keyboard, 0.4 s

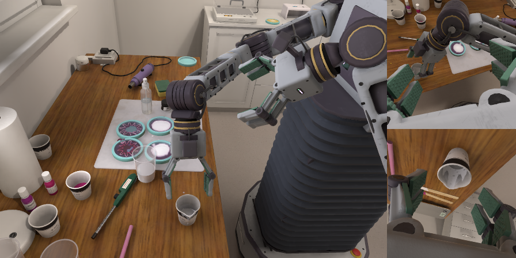R 17 526 416, 7 86 -51, 99 0 13, 84. L 126 292 482, -67 66 34, 8 -38 92, 112. Camera 635, 3 63 78, 100 -6 0

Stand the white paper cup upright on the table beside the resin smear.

R> a4 r55 w36
